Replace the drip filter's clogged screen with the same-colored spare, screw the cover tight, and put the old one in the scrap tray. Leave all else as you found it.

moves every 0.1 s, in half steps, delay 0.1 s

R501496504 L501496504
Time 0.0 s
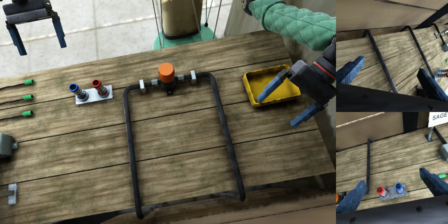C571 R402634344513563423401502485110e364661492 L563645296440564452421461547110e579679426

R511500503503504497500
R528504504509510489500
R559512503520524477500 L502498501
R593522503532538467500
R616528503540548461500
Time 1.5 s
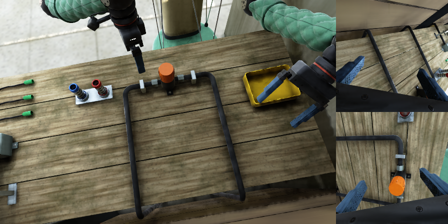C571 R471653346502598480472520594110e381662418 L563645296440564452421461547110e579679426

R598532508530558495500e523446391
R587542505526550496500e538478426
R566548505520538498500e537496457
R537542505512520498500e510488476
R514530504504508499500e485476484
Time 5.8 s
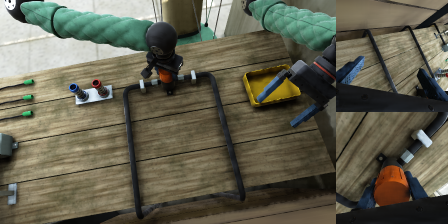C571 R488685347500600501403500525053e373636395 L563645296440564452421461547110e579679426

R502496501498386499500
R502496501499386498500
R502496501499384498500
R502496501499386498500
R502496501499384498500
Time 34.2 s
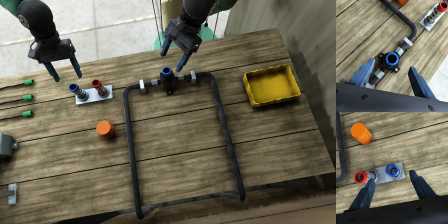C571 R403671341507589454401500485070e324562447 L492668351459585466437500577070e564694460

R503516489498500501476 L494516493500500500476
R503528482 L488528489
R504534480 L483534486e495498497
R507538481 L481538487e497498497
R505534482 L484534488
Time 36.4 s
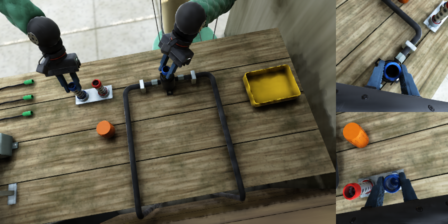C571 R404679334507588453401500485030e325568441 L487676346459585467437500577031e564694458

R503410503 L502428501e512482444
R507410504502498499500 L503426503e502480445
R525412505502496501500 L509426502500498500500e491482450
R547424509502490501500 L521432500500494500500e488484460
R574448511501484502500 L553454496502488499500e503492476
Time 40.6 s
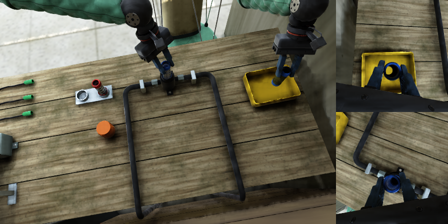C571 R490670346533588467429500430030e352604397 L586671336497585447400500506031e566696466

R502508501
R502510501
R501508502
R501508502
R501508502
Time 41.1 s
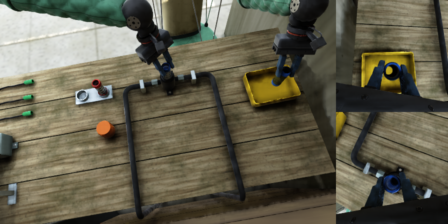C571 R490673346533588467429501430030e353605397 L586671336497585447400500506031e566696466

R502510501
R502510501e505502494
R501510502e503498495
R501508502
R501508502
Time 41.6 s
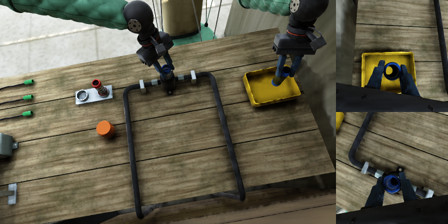C571 R490676346533588467429500430030e353606397 L586671336497585447400500506031e566696466

R501508502
R501508502
R502510501
R503508503
R501506502
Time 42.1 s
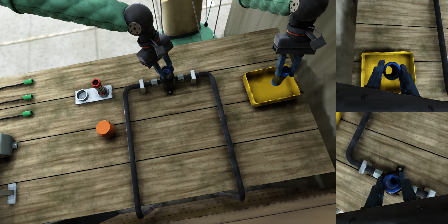C571 R490679346533588467429500430030e353607397 L586671336497585447400500506031e566696466

hold
R501500502
hold
hold
R502500501501500502516
hold
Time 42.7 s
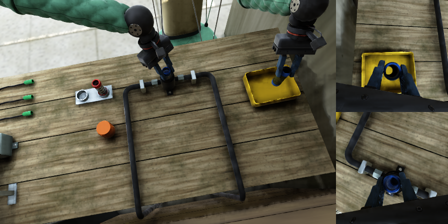C571 R490680346533588467429500430030e353607397 L586671336497585447400500506031e566696466

hold
R501496504
R500488506498500501528
R500478506
R497458509
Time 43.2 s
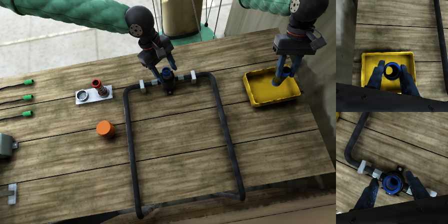C571 R490679346533588467429500430074e353607397 L586671336497585447400500506031e566696466

R493434511
R477426499499490504500
R453442477500476515500
R431464452501462523500
R415488432500452529500e484450503
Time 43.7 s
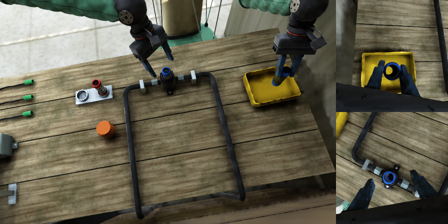C571 R480665342529591471441494420074e348596400 L586671336497585447400500506031e566696466

R407502421502446533500e491458497
R404506418502442533500e498468492
R406506418503442530500e503478489
R405506422506442527500e506484486
R402506419508438527500e514488477
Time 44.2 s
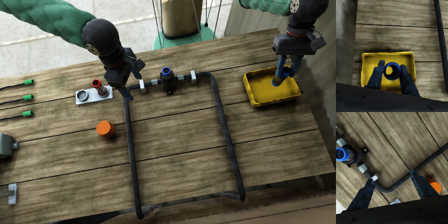C571 R458667323516597484485486402074e346587399 L586671336497585447400500506031e566696466

R405506422510438526500
R410514423509432524500
R423526433508424520500
R441542449507416515500
R464554471505416509500
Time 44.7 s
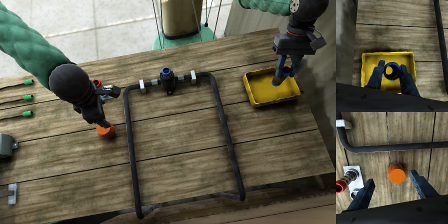C571 R435672303502600498547497412074e350587393 L586671336497585447400500506031e566696466

R484554490502428506500
R498542499499448502500
R501522502498470501500
R501508504
hold
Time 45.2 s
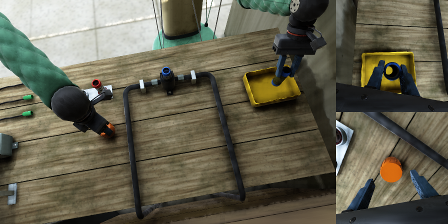C571 R431683300500600500582500443074e352590392 L586671336497585447400500506031e566696466

hold
R502496501
hold
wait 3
R501506504e509500489
R501520504
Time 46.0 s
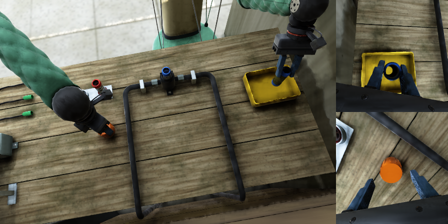C571 R431684300500600500582500443074e352589391 L586671336497585447400500506031e566696466

R501540504
R501554504502500499500
R499558504
R501552502
R501542502
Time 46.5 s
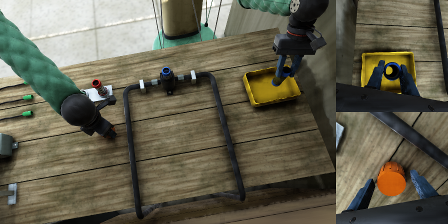C571 R431699300500600501582501443074e355594389 L586671336497585447400500506031e566696466

R503524503
R501508502498500501500
hold
hold
R503496503500500500466
hold
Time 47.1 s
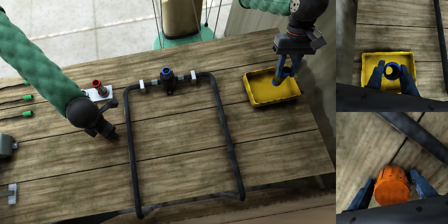C571 R431701300500600500582500443074e356596389 L586671336497585447400500506031e566696466

hold
R501496502
hold
hold
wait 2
R501486502500494500500
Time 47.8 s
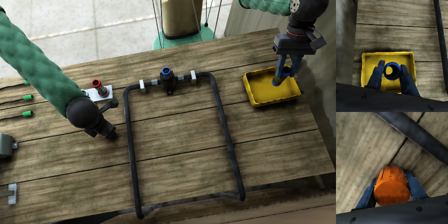C571 R431701300500600500582500443053e356596389 L586671336497585447400500506031e566696466

R501472502500488500500
R502448501500478500500
R503430503500468500500
R503416503500462500500
R501416504500460500500
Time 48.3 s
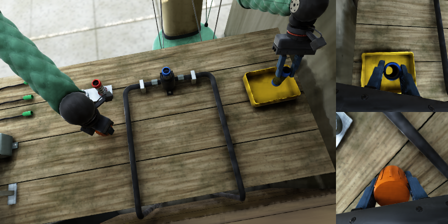C571 R431686301500600500594500466053e353591391 L586671336497585447400500506031e566696466

R506416505500460500500
R511420509500460500500
R522426518501460502500e500476494
R534436529501460502500e503478491
R556452546500460500500
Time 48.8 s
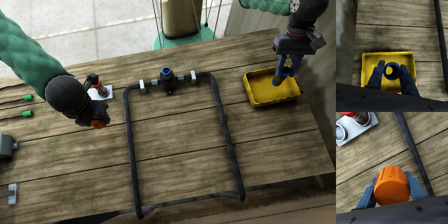C571 R435669304499600500600501498053e350583392 L586671336497585447400500506031e566696467

R573468562502462499500
R584482571502464499500
R589490573500466500500
R590494577500468500500
R593494579500468500500
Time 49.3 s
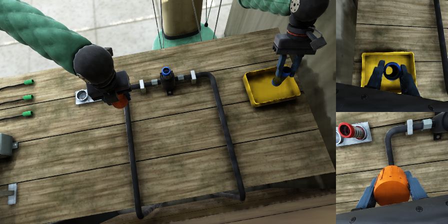C571 R456665321499600500595501530053e353585389 L586671336497585447400500506031e566696467

R590494575502470499500e535510462
R592494577502468499500
R590492575500468500500
R588494576500468500500
R579504568500468500500
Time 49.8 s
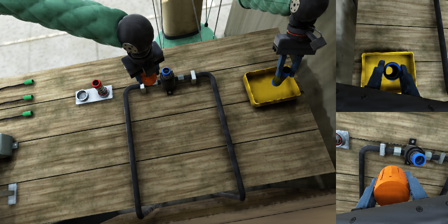C571 R481664341500600500582500558053e362588379 L586671336497585447400500506031e566696466

R565516556502466499500
R540532536502468499500
R520540519500472500500
R506536507500478500500
R503522503500486500500
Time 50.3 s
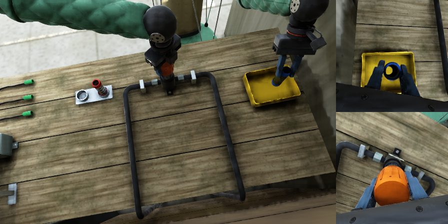C571 R488673347499600501565500576053e369593375 L586671336497585447400500506031e566696466

R501508502
R501500504498498501500
hold
hold
hold
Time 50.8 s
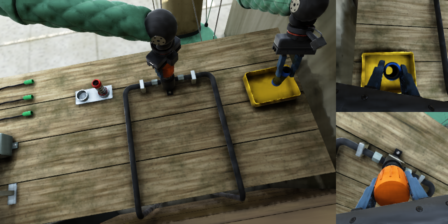C571 R488674347499600500564500577053e369594375 L586671336497585447400500506031e566696466

hold
R501498502
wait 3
R501506502
R501516502
R502526501501500498500e506508498
R502530501
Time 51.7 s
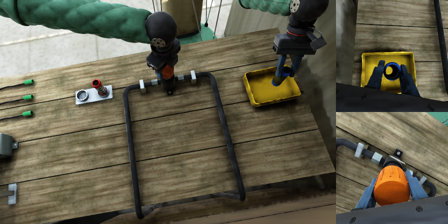C571 R488678347500600501564499577053e369595375 L586671336497585447400500506031e566696466

R502526501
R503518503
R503510503
R501506504
hold
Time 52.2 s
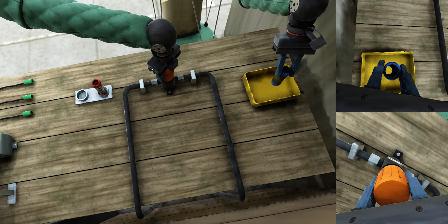C571 R488682347500600500564500577053e370597375 L586671336497585447400500506031e566696466

R502502501
hold
hold
R501502502500522500500
R501502502500548500500
R501502502500576500500
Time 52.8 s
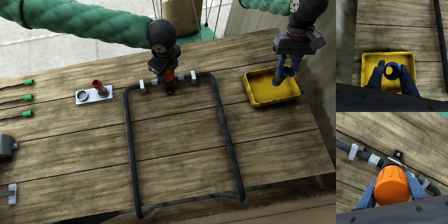C571 R488682347500600500571500570053e370598375 L586671336497585447400500506031e566696466

R501502502500596500500
R502502501500610500500
R501504502500612500500e502524508
R501504502500610500500
R501504502500612500500
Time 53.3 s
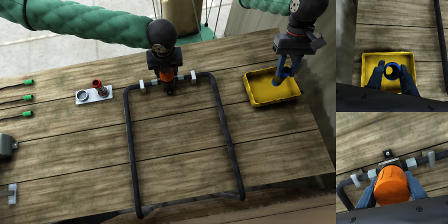C571 R489682347500600500598500481053e369603378 L586671336497585447400500506031e566696466

R500504500500614500500
R501504502500610500500
R501504502500610500500e502524508
R501504502502610499500
R501504502502614499500
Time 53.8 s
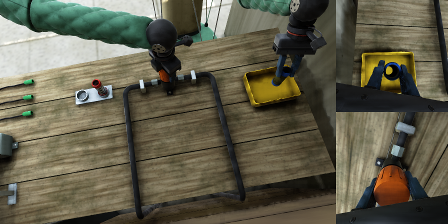C571 R489682347500600500546500411053e369609381 L586671336497585447400500506031e566696466

R501504502502612499500
R501504502502610499500
R501504502500612500500
R501504502502612499500
R501504502502614499500e504528513
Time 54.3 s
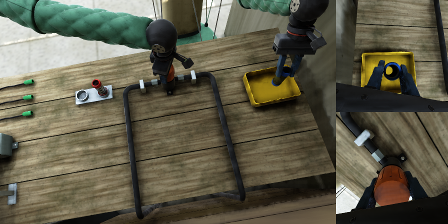C571 R489683347500600500451500413053e369617384 L586671336497585447400500506031e566696466

R501504502502610499500
R501504502502610499500
R501504502500612500500
R501504502500614500500
R501504502500612500500e507530515
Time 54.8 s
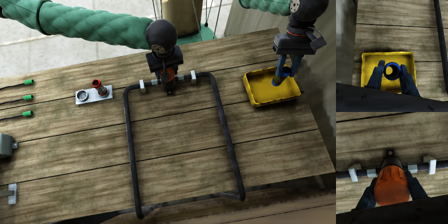C571 R489683347500600500400500492053e370624388 L586671336497585447400500506031e566696466

R501504502500610500500
R501504502500612500500
R501504502500612500500
R501504502500610500500
R501504502500606500500
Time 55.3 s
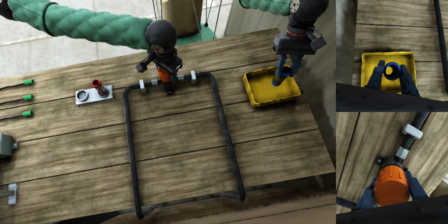C571 R488683347500600500446500584053e372633393 L586671336497585447400500506031e566696466

R502504501500588500500e511532515
R502504501500564500511
hold
R501504502500504500500
R501502502500482500500
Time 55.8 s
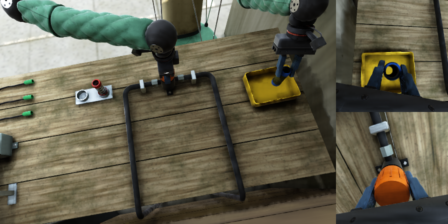C571 R488684347500600500489500599064e373637396 L586671336497585447400500506031e566696466

R501496504500464500500
R503494503500438500500
R501494504499416498500
R501496502499402498500
R501498502500392500500
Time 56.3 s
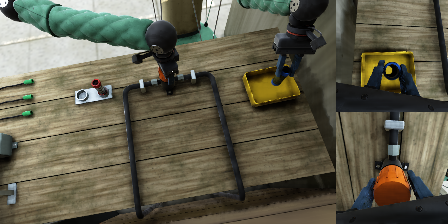C571 R488684347500600500442500582064e371632393 L586671336497585447400500506031e566696466

R502496501500392500500e496464474
R502496501500394500500
R501496502500394500500
R501496504499390498500
R501496504499392498500
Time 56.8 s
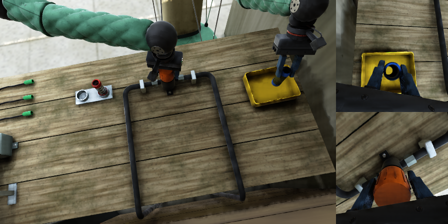C571 R488684347500600501400500498064e370623388 L586671336497585447400500506031e566696466

R502496501500394500500
R502496501500390500500e499470482
R502496501499392498500
R501496502499390498500
R501498504500390500500
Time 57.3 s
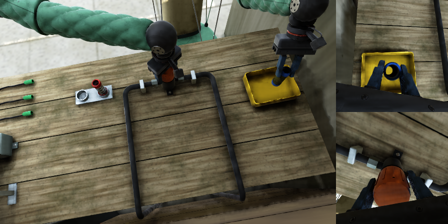C571 R489684347501600501445501417064e369616384 L586671336497585447400500506031e566696466

R501496502498392501500e503472482
R501496502500392500500
R502496501500392500500
R503498503500392500500
R501496504500392500500
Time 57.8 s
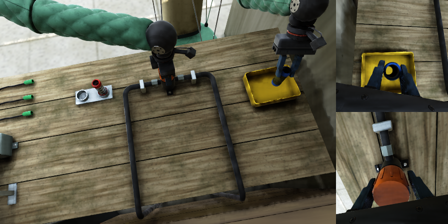C571 R488684347500600500538500408064e369609381 L586671336497585447400500506031e566696466

R501496502500392500500
R502496501499392498500e504474484
R501498504500394500500
R501496502500412500500
R501496502500438500477
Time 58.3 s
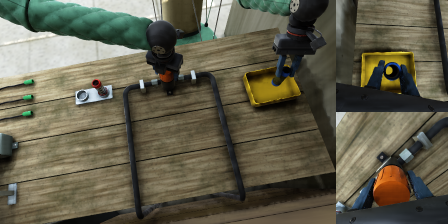C571 R488683347500600500597500477064e369603378 L586671336497585447400500506031e566696466

R501496502500462500500
R501496504500480500500
hold
R501498502500498500500
hold
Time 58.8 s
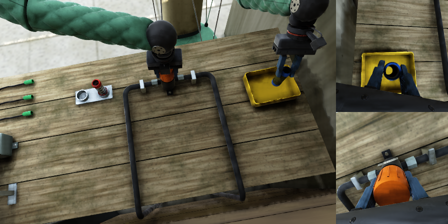C571 R489683347500600500600500503053e369602377 L586671336497585447400500506031e566696466

hold
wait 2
R501498502500522500500
R501498502500548500500
R501498502500576500500
R501498502500596500500e502516506
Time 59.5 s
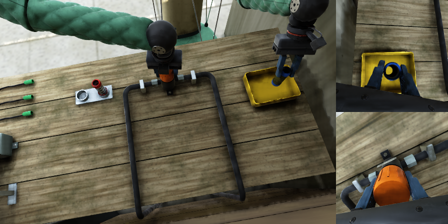C571 R489683347500600500598500480053e369604378 L586671336497585447400500506031e566696466

R501498502500606500500
R501498502500608500500
R501498502500608500500
R501498502500608500500
R502498501502610499500
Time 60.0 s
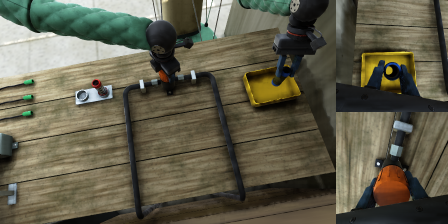C571 R488683347500600500532500405053e369610381 L586671336497585447400500506031e566696466

R502498501502608499500
R502498501502610499500e505524509
R502498501502610499500
R502498501502612499500
R502498501502610499500
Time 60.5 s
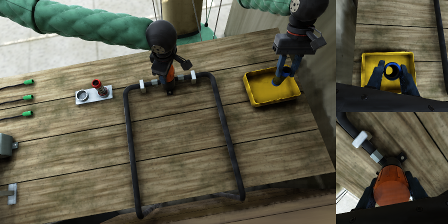C571 R488684347500600500447500415053e369617385 L586671336497585447400500506031e566696466

R502498501502608499500
R502498501502608499500
R502498501502608499500e505526511
R502498501502608499500
R502498499500610500500
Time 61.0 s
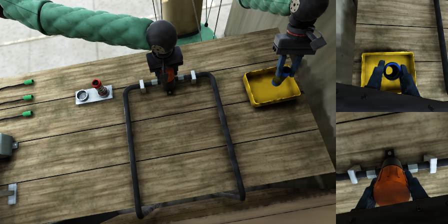C571 R488684347500600500400500497053e370624388 L586671336497585447400500506031e566696466

R500498500500608500500
R500498500500610500500
R500498500500610500500
R500498500500610500500e512534517
R500498500500608500500
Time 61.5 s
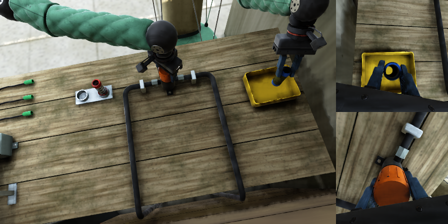C571 R489684347500600500441500581053e372633393 L586671336497585447400500506031e566696466

R501498502500584500500
R501498502500560500511
R501498502500528500500
R501498502500502500500
R503498503500480500500
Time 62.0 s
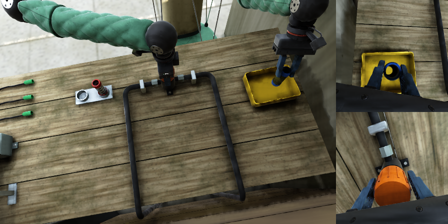C571 R488684347500600500492500600064e373638396 L586671336497585447400500506031e566696466

R503496503500464500500
R502496501500438500500
R501496502500416500500e491468478
R501496502499402498500
R501496504499394498500
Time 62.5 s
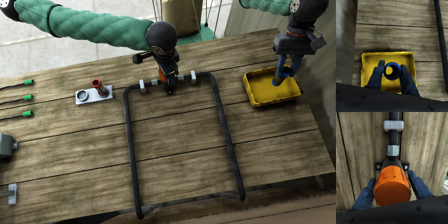C571 R488684347500600500437500577064e371631392 L586671336497585447400500506031e566696466

R503496503500394500500
R501496502500392500500
R501496502500390500500
R501498502500392500500e496466480
R503498503499394498500
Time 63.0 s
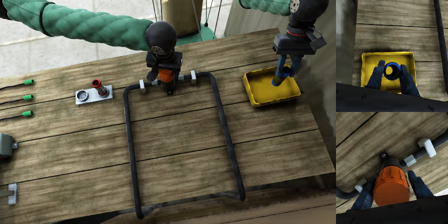C571 R488684347500600501400500502064e370623388 L586671336497585447400500506031e566696466

R502496501499392498500
R501496504500392500500
R501496502500392500500
R501496502500392500500
R501498502499394498500e501472483
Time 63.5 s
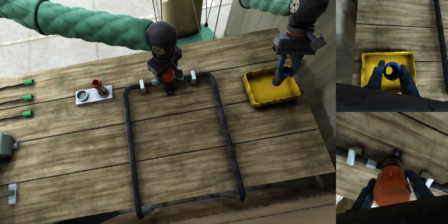C571 R488684347500600501441501419064e369616384 L586671336497585447400500506031e566696466

R502496501499390498500
R501496502500392500500
R503496503500392500500
R503496503500390500500
R501498504500394500500e504474484
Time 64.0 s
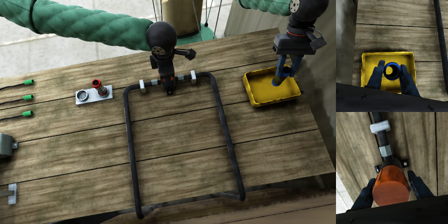C571 R488684347500600501534500406064e369610381 L586671336497585447400500506031e566696466

R501496502499394498500
R501496502499394498500
R501498502500396500500
R502496501500412500500
R502496501500436500477
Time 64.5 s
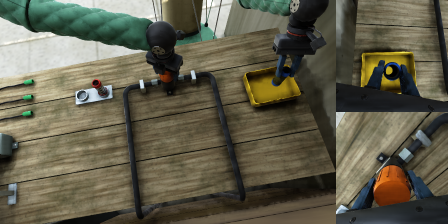C571 R488684347500600500596500471064e369604378 L586671336497585447400500506031e566696466

R501496504500460500500
R501498504500482500500
R501498504500494500500
hold
hold
